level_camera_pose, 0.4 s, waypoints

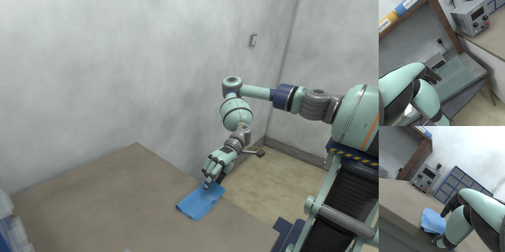R 86 457 481, -41 80 -44, -53 -60 -60, 27, tips 15 18 124, 15 75 126, 6 43 75, -10 40 66. L 442 315 194, 0 100 0, 67 0 74, 96, tips 15 12 123, 21 -106 124, 4 -106 125, -13 -107 122. Camera 1374, 2 46 89, 100 -4 0
R522614370459580456447440440027t500500500i500500500m500500500r500500500 L610579298500600500567500574096t500500500i500500500m500500500r500500500

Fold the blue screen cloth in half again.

R522615371462583459445444438017t500506500i500491500m500499500
